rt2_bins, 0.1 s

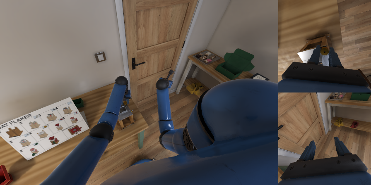R 528 -539 246, 44 -69 -57, -84 -54 0, 64. L 556 -166 170, 0 0 -100, -44 -90 0, 31. Base. Camera 97 -37 864, 55 -30 -78, -48 -88 0

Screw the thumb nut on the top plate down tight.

0 128 128 128 128 128 128 82 128 128 128 128 128 160 172 128 128 128
